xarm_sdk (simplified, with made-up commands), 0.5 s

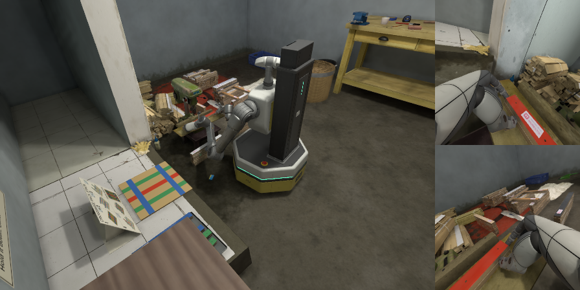R 673 -140 24, 70 31 -64, 38 -92 -3, 16, tips 15 28 134, 16 74 136, 7 47 81, -11 44 71. L 707 193 23, 68 -35 -64, -42 -91 4, 27, tips 14 -20 134, 16 -80 135, 7 -47 80, -10 -44 71. Base. Camera -685 1290 1159, 55 -57 -61, -75 -66 -5
right.set_servo_cartesian([673.5, -140.4, 24.4, -177.5, -50.1, 20.4])
right.set_gripper_position(133)
right.move_thumb(14.9, 28.1, 134.1)
right.move_index(16.2, 74.0, 135.6)
right.move_middle(7.0, 47.0, 80.5)
right.move_ring(-10.6, 43.5, 71.0)
left.set_servo_cartesian([707.2, 192.5, 22.7, 176.5, -49.8, -22.3])
left.set_gripper_position(224)
left.move_thumb(13.6, -20.1, 133.7)
left.move_index(16.1, -80.3, 135.1)
left.move_middle(6.6, -46.9, 80.4)
left.move_ring(-10.5, -43.6, 71.4)
base.move(0.0, 0.0, 0.0)

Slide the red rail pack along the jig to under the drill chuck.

right.set_servo_cartesian([694.0, -108.4, 24.0, -177.2, -50.0, 16.4])
right.set_gripper_position(131)
right.move_thumb(14.6, 28.0, 134.0)
right.move_index(16.1, 73.4, 135.5)
right.move_middle(6.9, 46.9, 80.8)
right.move_ring(-10.6, 43.5, 71.1)
left.set_servo_cartesian([743.8, 218.2, 22.7, 176.7, -49.9, -25.7])
left.set_gripper_position(217)
left.move_thumb(13.5, -20.4, 133.7)
left.move_index(15.8, -80.7, 135.2)
left.move_middle(7.0, -47.0, 80.3)
left.move_ring(-10.5, -43.2, 71.4)
base.move(0.0, 0.1, 0.0)
